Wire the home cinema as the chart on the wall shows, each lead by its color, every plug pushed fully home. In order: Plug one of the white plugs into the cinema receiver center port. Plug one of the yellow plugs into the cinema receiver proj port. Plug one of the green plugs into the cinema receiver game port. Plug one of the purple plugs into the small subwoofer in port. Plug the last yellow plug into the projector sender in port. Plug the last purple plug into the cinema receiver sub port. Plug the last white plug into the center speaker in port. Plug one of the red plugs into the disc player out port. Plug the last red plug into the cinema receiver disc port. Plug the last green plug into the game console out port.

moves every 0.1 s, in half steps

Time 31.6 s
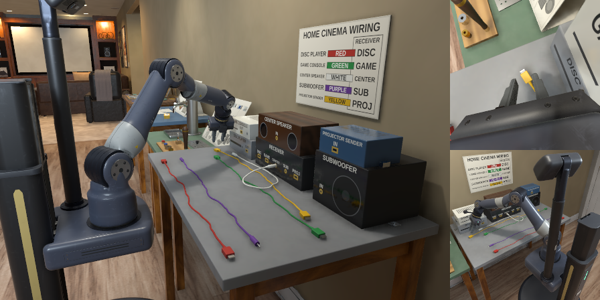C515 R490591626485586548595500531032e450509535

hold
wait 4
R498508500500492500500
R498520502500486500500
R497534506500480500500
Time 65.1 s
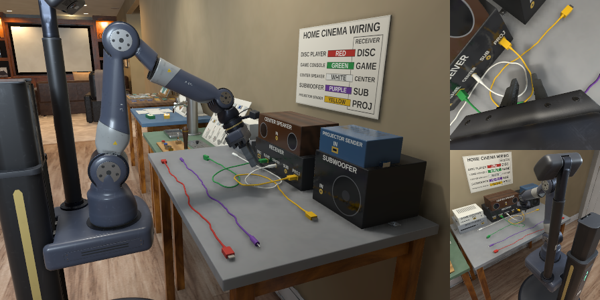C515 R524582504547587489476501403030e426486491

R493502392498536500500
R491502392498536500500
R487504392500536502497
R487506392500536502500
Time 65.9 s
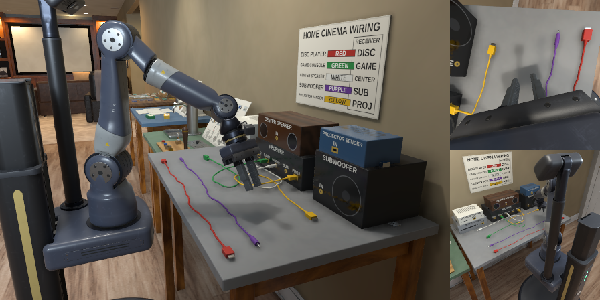C515 R518584458534588467429501430027e427486484

R487516392498536500500
R488518398500536500500
R489518402500534500500
R491518418500528500500
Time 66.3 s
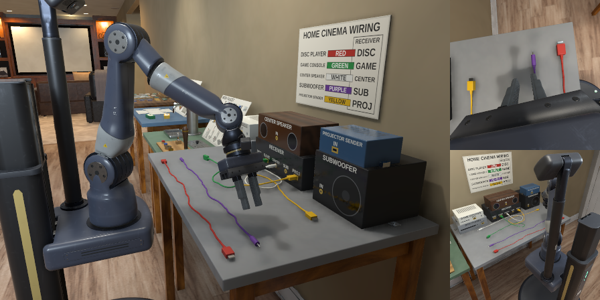C515 R516589436524588460413501450027e434488479

R491514437498522500497
R493510457498516502497
R497506473500510500500
R499504488500504500500
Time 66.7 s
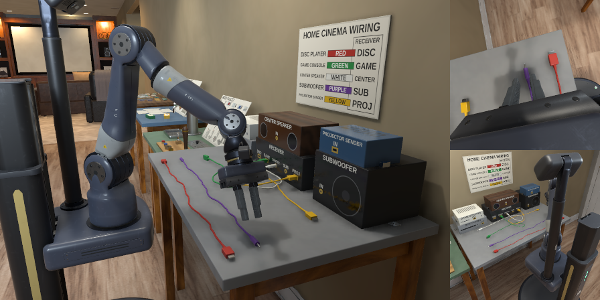C515 R515591428519588457409500459024e438490476

hold
hold
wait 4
R500500502
hold
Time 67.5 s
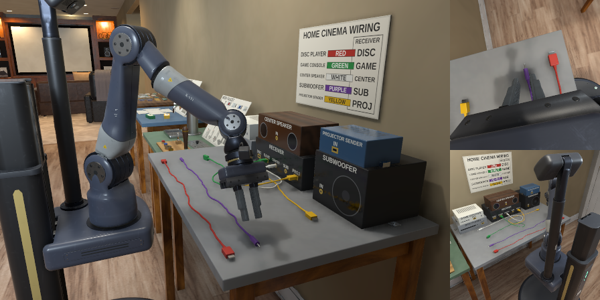C515 R515591428519588457409500459024e439490476

hold
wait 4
R501510494500502500500
R501524488500504500500
R504540482500506500500
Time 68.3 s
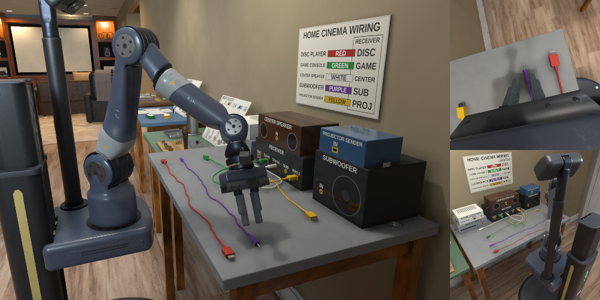C515 R515595426518588457408500461024e441490475

R506548481500506500500
R504544484
R503534490
R500520496
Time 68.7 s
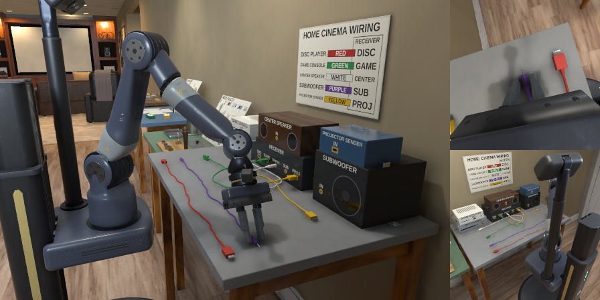C515 R516603423517588456407500463024e448494471

R500510498500502500500
R498506500
R498506500500500500476
hold
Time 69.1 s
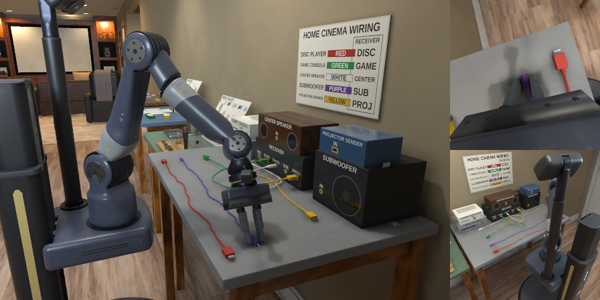C515 R516603423518588456407500464018e448494471

hold
hold
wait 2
R500500502
R500492504
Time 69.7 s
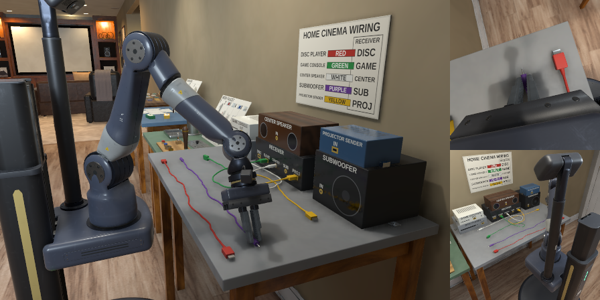C515 R516603423517588456407500464011e448494471

R499478508500496500500
R501462512500492500500
R506454519500484500500
R511452523500476500500
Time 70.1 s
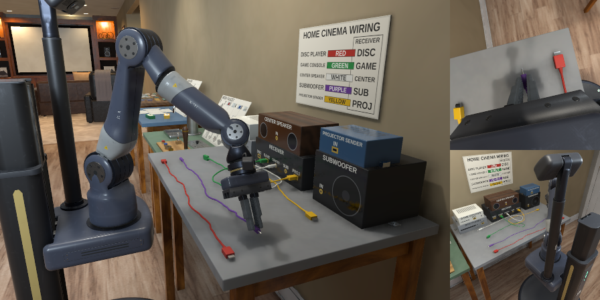C515 R517596426520588457409500458011e443491474

R517454526500468500500
R523456531500464500500
R524462533500462500500
R528466538500460500500
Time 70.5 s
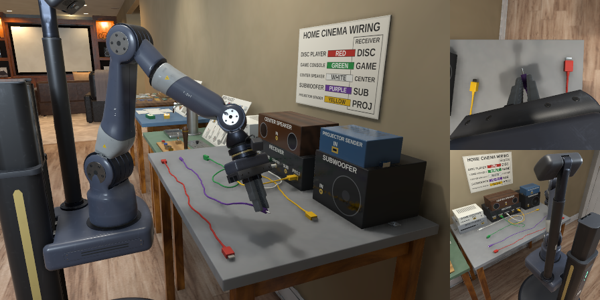C515 R522586434532588465426500433011e436489477

R530474540502462500500
R531478542502462500500
R533486542500462500500
R535490544500462500500
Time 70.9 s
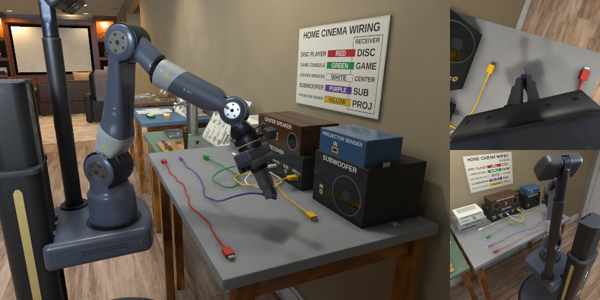C515 R529582443540588475448500414011e435488478

R537494547500462500500
R535498544500462498500
R535500546500460498500
R535502546502462500500
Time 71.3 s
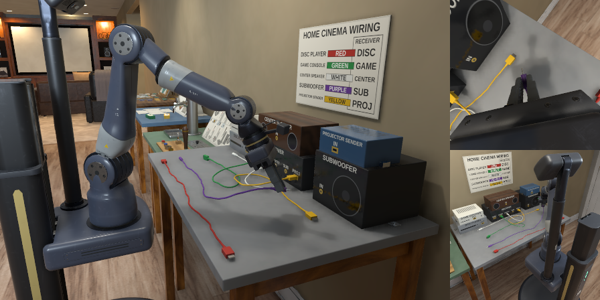C515 R537582453546588488475500403011e437489479

R535506546502462500500
R533508544500460500500
R531512546500460500500
R529518546500462500500
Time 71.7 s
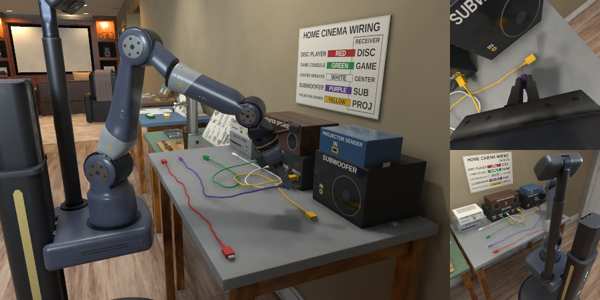C515 R543584462547588500500500400011e443491478

R529522544500462498500
R530524540502462498500
R532526538502466500500
R532526534500474500500
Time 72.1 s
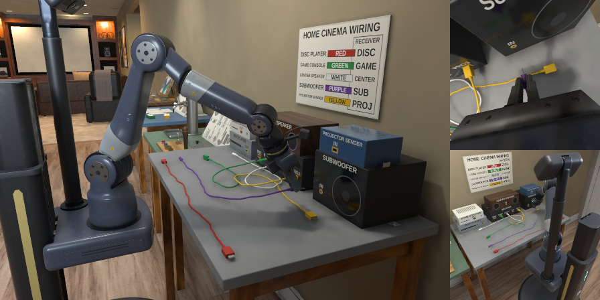C515 R550589471546588513527500404011e451495477

R531524530500482500500
R527522523500488500500
R518514516
R511508509
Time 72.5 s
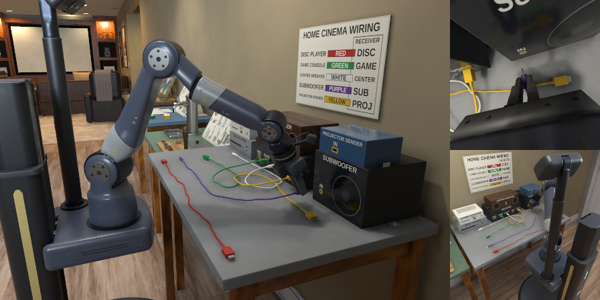C515 R556594476544588517536500407011e458498478

R504504504
hold
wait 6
R498498498
hold
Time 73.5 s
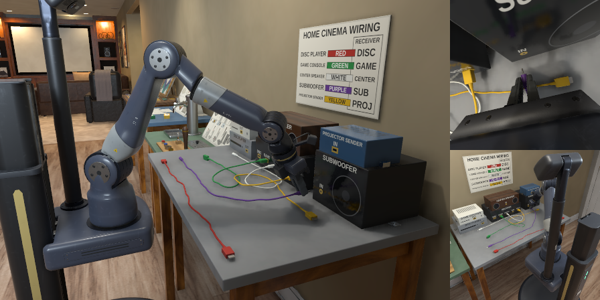C515 R557595477544588517536500407011e459499478

R498498500
hold
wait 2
R506498497
R515498496
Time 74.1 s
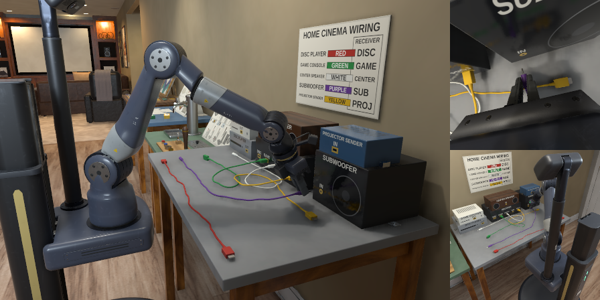C515 R558595476544588517536500407011e459499478

R523498495
R527498495
R526498501
R523498507500498498500
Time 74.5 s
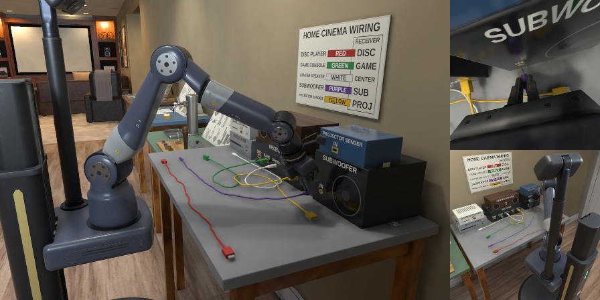C515 R563595476544588517536500407011e463502477

R519498508
R519498506500500498500
R519498506
R521496509
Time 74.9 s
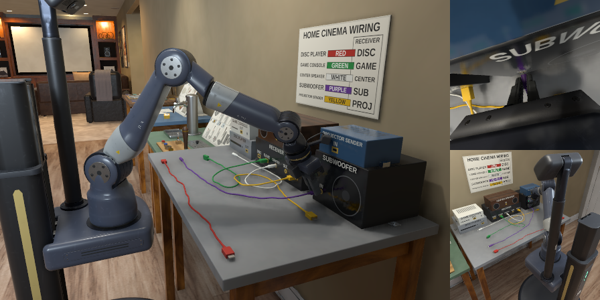C515 R566595477544588517537500407011e466504477

R519496508500500496500
R519496506
hold
R512496503
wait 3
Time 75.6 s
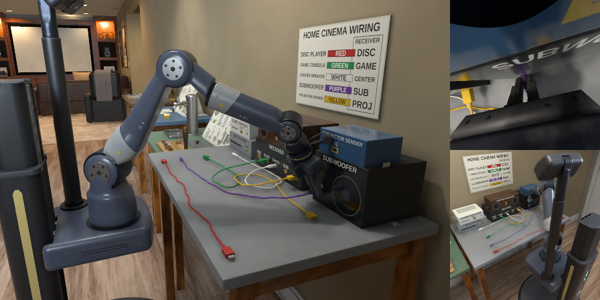C515 R568595478543588517537500407011e467505478

R504496502
R496496500
R494496499
hold
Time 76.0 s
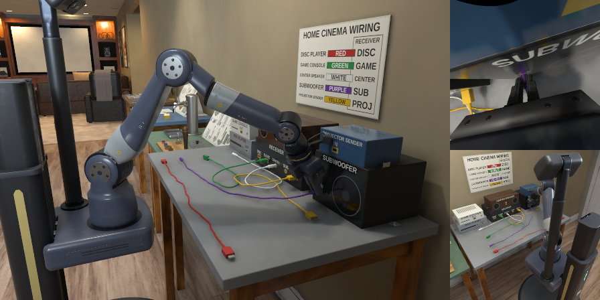C515 R568595478545588517537500407011e466504478

hold
R496496500500500500514
hold
hold
hold
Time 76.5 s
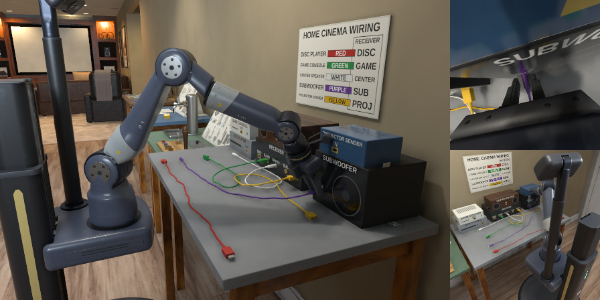C515 R567594478545588517537499407025e466504478

hold
hold
R494492497
R490486497
R485478494500502500500
